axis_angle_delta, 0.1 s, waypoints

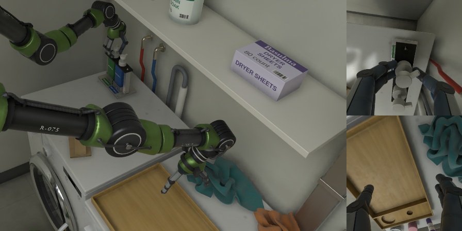R 662 -165 138, 0 0 -100, 100 0 0, 126, tips 0 -75 146, 12 74 147, -12 74 147. L 612 589 171, 0 0 -100, 95 32 0, 31, tips 0 25 145, 12 -23 147, -12 -23 147. Base. Camera 233 -753 1086, 36 65 -67, 92 -35 15

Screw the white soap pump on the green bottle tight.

right position: 0.0 0.1 0.0; rotation: 0.39 -0.92 0.05 0.1
left position: 0.0 0.0 0.0; rotation: 0.00 0.01 -1.00 51.8; gripper: 1.3; thumb: 0.0 -0.5 -0.1; index: 0.0 0.6 -0.1; middle: 0.0 0.4 0.0
base: 0.0 0.0 0.0
